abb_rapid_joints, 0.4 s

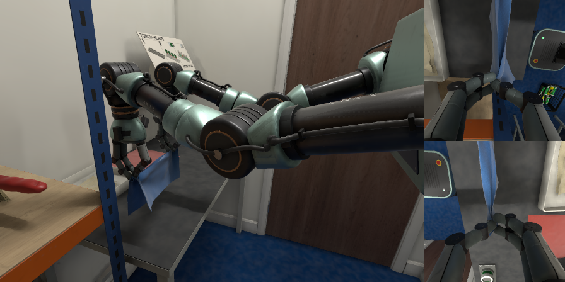R joints 60 -12 50 -6 -110 4, 662 -120 933, 0 1 -100, 100 8 0, 0, tips 0 -6 142, 12 6 144, -12 6 144. L joints 61 -17 47 -7 -110 17, 647 74 934, -4 -1 -100, -100 -9 4, 0, tips 0 3 141, 12 -6 144, -12 -7 143. Torso joints 673. Base. Camera 261 470 1216, 38 -86 -34, -91 -41 3
T_ROB_R: MoveAbsJ [59.7,-12.2,49.6,-6.2,-109.5,3.8], vmax, fine, tool0;
T_ROB_R: g_MoveTo 0.0;
T_ROB_R: Set_thumb [0.0,-5.6,142.0];
T_ROB_R: Set_index [11.5,6.2,144.4];
T_ROB_R: Set_middle [-11.5,5.7,144.1];
T_ROB_L: MoveAbsJ [60.8,-16.8,46.7,-7.3,-110.4,17.4], vmax, fine, tool0;
T_ROB_L: g_MoveTo 0.0;
T_ROB_L: Set_thumb [0.0,3.4,141.1];
T_ROB_L: Set_index [11.5,-5.6,144.1];
T_ROB_L: Set_middle [-11.5,-7.2,143.3];
Set_torso [673.2];
Set_base [0.0,0.0,0.0];

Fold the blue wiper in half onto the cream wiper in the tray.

T_ROB_R: MoveAbsJ [60.2,-12.1,48.4,-6.0,-108.9,3.8], vmax, fine, tool0;
T_ROB_R: Set_thumb [0.0,15.0,128.8];
T_ROB_R: Set_index [11.5,-11.1,135.0];
T_ROB_R: Set_middle [-11.5,-10.7,135.9];
T_ROB_L: MoveAbsJ [61.4,-16.7,45.3,-7.1,-109.7,17.6], vmax, fine, tool0;
T_ROB_L: Set_thumb [0.0,-15.6,129.0];
T_ROB_L: Set_index [11.5,11.9,135.1];
T_ROB_L: Set_middle [-11.5,7.3,136.2];
Set_base [32.9,-35.6,2.2];
